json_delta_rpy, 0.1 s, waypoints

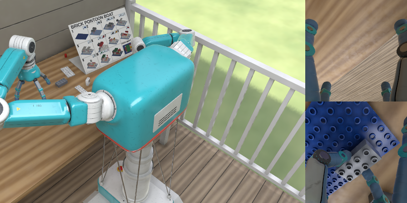R 327 -321 33, 0 -1 -100, -95 31 -1, 25, tips 0 -18 122, 83 0 119, 0 20 122, -85 0 117. L 333 328 303, 0 0 -100, 0 -100 0, 126, tips 0 73 123, 73 0 123, 0 -73 123, -73 0 123. Base. Camera -554 764 1134, 41 -60 -68, -77 -63 10

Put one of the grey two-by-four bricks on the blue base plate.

{"right": {"position": {"x": -0.3, "y": -0.6, "z": -2.9}, "rotation": {"roll": 0.4, "pitch": 0.3, "yaw": 0.2}, "grip": 0.08, "thumb": {"thumb_x": 0.0, "thumb_y": 25.9, "thumb_z": -16.9}, "index": {"index_x": 0.3, "index_y": 0.0, "index_z": -0.2}, "middle": {"middle_x": 0.0, "middle_y": -36.8, "middle_z": -26.8}, "ring": {"ring_x": -0.9, "ring_y": 0.0, "ring_z": -0.3}}, "left": {"position": {"x": 0.2, "y": 0.4, "z": -0.8}}}
